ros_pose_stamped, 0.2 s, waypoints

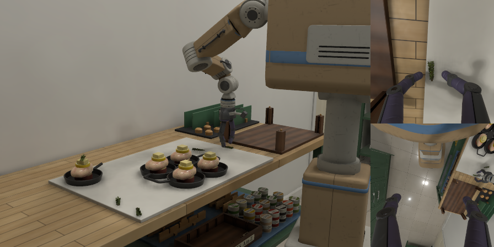R 283 29 536, 0 0 -100, 0 100 0, 126, tips 0 -74 146, 0 74 147. L 285 465 39, 0 0 -100, -99 15 0, 39, tips 0 28 146, 0 -27 147. Base. Camera -1359 -126 544, 88 42 -24, 43 -90 0
right_pose: {position: {x: 0.2828, y: 0.0292, z: 0.5361}, orientation: {x: 0.001, y: -1.000, z: 0.002, w: 0.001}}
right_gripper: {position: 0.1261}
right_thumb: {thumb_x: 0.0000, thumb_y: -0.0744, thumb_z: 0.1461}
right_index: {index_x: 0.0000, index_y: 0.0736, index_z: 0.1467}
left_pose: {position: {x: 0.2845, y: 0.4655, z: 0.0385}, orientation: {x: 0.653, y: -0.758, z: 0.002, w: 0.001}}
left_gripper: {position: 0.0386}
left_thumb: {thumb_x: 0.0000, thumb_y: 0.0279, thumb_z: 0.1464}
left_index: {index_x: 0.0000, index_y: -0.0273, index_z: 0.1472}
base: {forward: 0.0000, left: 0.0000, turn_left: 0.000}

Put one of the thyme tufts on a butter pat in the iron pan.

right_pose: {position: {x: 0.2828, y: 0.0292, z: 0.5361}, orientation: {x: 0.001, y: -1.000, z: 0.001, w: 0.000}}
left_pose: {position: {x: 0.2850, y: 0.4653, z: 0.0327}, orientation: {x: 0.653, y: -0.758, z: 0.002, w: 0.001}}
left_gripper: {position: 0.0268}
left_thumb: {thumb_x: 0.0000, thumb_y: 0.0219, thumb_z: 0.1464}
left_index: {index_x: 0.0000, index_y: -0.0213, index_z: 0.1472}
